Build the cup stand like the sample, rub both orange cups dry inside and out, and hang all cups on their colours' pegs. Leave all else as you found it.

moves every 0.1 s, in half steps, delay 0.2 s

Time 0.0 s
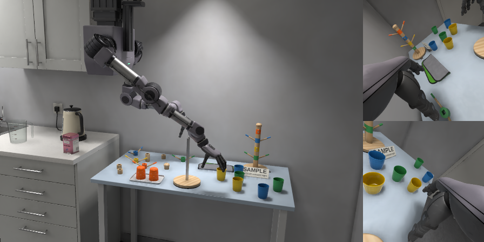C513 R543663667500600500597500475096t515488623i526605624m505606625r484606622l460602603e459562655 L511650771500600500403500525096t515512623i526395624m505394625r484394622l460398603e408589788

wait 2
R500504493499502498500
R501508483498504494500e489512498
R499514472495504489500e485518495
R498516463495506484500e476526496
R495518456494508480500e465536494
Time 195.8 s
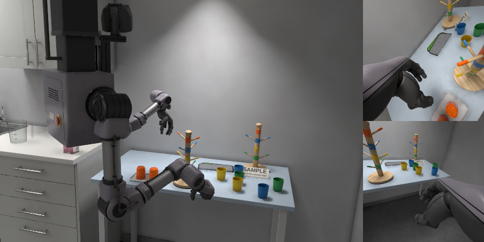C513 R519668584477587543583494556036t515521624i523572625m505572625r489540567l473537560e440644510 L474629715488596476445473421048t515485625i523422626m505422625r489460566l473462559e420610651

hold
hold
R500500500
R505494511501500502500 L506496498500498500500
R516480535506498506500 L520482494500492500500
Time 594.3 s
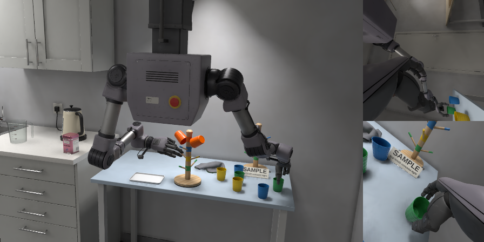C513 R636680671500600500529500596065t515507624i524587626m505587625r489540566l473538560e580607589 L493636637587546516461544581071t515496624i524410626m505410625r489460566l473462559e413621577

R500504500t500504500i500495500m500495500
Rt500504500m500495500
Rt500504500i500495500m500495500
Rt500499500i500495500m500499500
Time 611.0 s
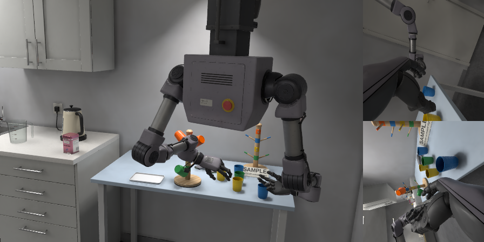C513 R602654619412454509477559577072t515503625i524590625m505590625r489540566l473537559e608622537 L550662628556577531425531559074t515498625i525409626m505409625r489460566l473462560e462611565

R487492492505512497500 L552500543483484514500
R481492489508518495500 L579494566471476519500
R473492491511522495500 L585490579465472523500
R463494495511524495500 L588480591460468523500
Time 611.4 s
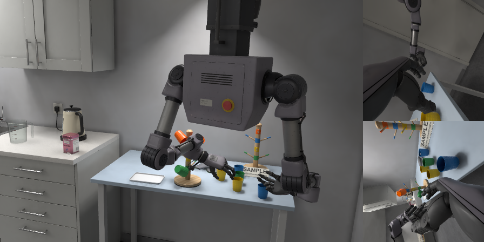C513 R600652618411456514484557581072t515503625i524590625m505590625r489540566l473537559e604623531 L558662635547584526418531548074t515498625i525409626m505409625r489460566l473462560e478618567

R462498496511526495500 L589472597456464521500
R472504497510526493500 L580470598455462519500
R481510496510526493500 L570474600454460518500
R491514494507524493500 L557484606456458517500
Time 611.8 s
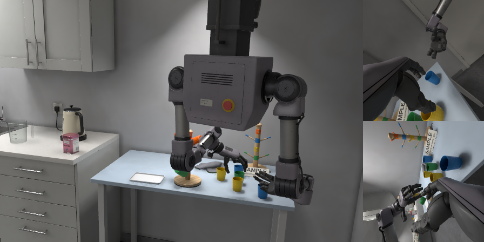C513 R593652618413458526502550586072t515503625i524590625m505590625r489540566l473537559e594623522 L576658654528596507405527516074t515498625i525409626m505409625r489460566l473462560e506623585

R498516494504520495500 L545496614456456517500
R502514496502512496500 L525518612459456515500
R505512497503508498500 L510536611461456513500
R503506498502504499500 L491550596467458512500
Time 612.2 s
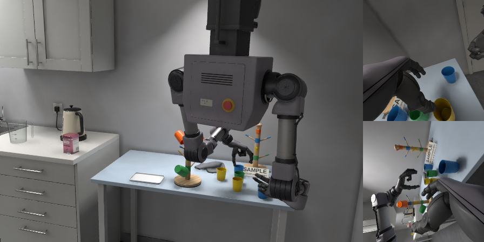C513 R592655617416460536516547587072t515503625i524590625m505590625r489540566l473537559e590623517 L585657676519597483403515481074t515498625i525409626m505409625r489460566l473462560e517620610

L484552577475464509500
L481546551483474506500
L484532530491484504500
L490520514497492502500
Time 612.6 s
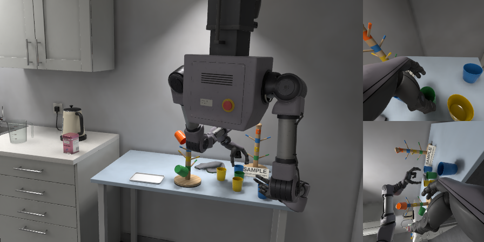C513 R592656617416460538517546587072t515503625i524590625m505590625r489540566l473537559e590623517 L583666692518593468410502456074t515498625i525409626m505409625r489460566l473462560e518614626

L496510505
hold
hold
L500500500
